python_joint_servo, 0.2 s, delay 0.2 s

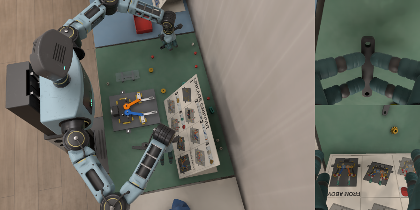R joints 76 71 -69 122 -90 99 140, 402 -273 181, 0 0 -100, 0 100 0, 112, tips 19 -66 131, 19 66 131, -19 66 131, -19 -66 131. L joints 84 51 -101 75 -90 74 -44, 545 343 46, 0 0 -100, 39 -92 0, 5, tips 19 11 108, 19 -10 108, -19 -11 108, -19 11 108. Torso joints 707. Base. Camera 346 -531 1371, 5 36 -93, 98 -18 -2
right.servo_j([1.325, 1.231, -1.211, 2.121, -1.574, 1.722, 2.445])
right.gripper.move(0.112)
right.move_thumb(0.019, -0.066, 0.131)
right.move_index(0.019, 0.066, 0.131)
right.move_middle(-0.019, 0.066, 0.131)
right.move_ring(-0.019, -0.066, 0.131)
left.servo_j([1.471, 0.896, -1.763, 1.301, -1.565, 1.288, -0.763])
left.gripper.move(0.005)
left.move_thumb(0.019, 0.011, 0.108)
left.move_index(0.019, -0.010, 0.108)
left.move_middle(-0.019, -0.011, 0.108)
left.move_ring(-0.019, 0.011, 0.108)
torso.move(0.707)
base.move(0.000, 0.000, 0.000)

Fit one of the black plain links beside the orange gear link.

right.servo_j([1.322, 1.232, -1.213, 2.122, -1.577, 1.718, 2.445])
left.servo_j([1.520, 0.993, -1.764, 1.647, -1.623, 1.330, -1.157])
left.gripper.move(0.000)
left.move_thumb(0.019, 0.008, 0.107)
left.move_index(0.019, -0.006, 0.105)
left.move_middle(-0.019, -0.006, 0.105)
left.move_ring(-0.019, 0.006, 0.105)
torso.move(0.708)
